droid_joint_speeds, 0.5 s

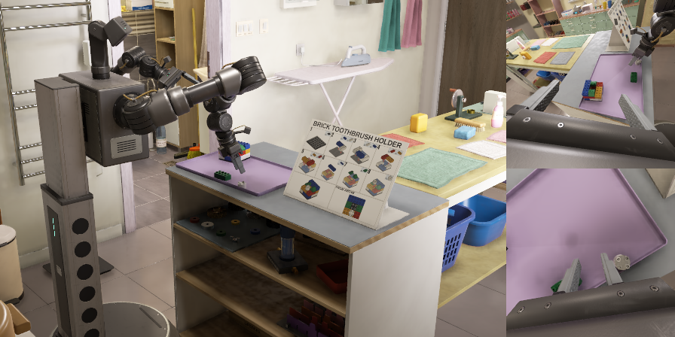R joints 113 25 -127 130 -65 -21 23, 482 -232 63, 37 -8 -93, -22 -98 0, 37. L joints 68 54 -36 132 -64 -4 -101, 506 166 291, 49 -75 -44, -85 -31 -42, 110. Torso joints 717. Base. Camera -842 -2090 870, 56 75 -33, 80 -60 0

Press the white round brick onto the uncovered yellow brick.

[-0.06, 0.27, 0.00, 0.17, -0.15, -0.12, 0.11, 0.66, 0.00, 0.00, 0.00, 0.00, 0.00, 0.00, 0.00, 0.00, -0.001, 0.000, 0.000, 0.000]
